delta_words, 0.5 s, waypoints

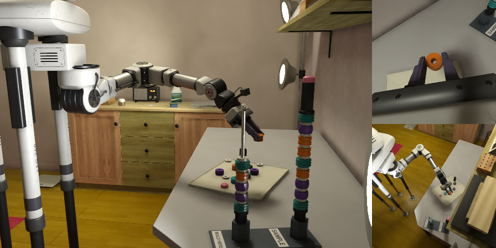R 245 293 1179, 63 67 -38, -52 0 -85, 31. Base. Camera 499, 0 21 98, 100 1 0

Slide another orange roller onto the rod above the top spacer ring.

R left 82 up 112 near 148 cw 20 close 31 B500500500
